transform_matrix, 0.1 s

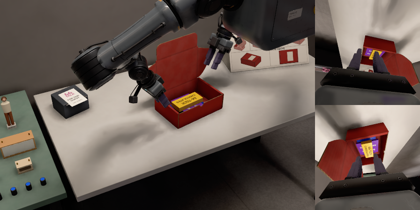R 402 -105 181, -5 48 -88, -100 -7 2, 36. L 311 197 161, 3 -49 -87, 100 8 -2, 36. Base. Camera -742 860 1045, 69 -42 -59, -53 -85 -1
right matrix: 0.050 -0.998 -0.046 0.402 -0.877 -0.066 0.475 -0.105 -0.477 0.017 -0.879 0.181; gripper: 0.036
left matrix: -0.076 0.997 0.025 0.311 0.868 0.078 -0.490 0.197 -0.491 -0.015 -0.871 0.161; gripper: 0.036
base: 0.000 0.000 0.000

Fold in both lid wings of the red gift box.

right matrix: 0.034 -0.998 -0.055 0.408 -0.762 -0.061 0.644 -0.153 -0.646 0.020 -0.763 0.209
left matrix: -0.071 0.997 0.032 0.359 0.766 0.075 -0.638 0.204 -0.638 -0.020 -0.769 0.200
